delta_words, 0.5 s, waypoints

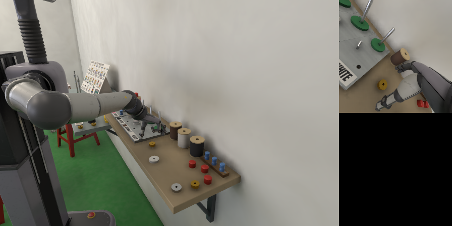R -75 409 758, 0 100 0, 87 0 49, 81, tips 13 -11 103, 20 89 104, 5 90 105, -8 34 55. Base. Camera 462, 0 38 93, 100 1 0

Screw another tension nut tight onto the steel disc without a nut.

R down 7 close 33t500521501i500477501m500479500r500500499 B500500500
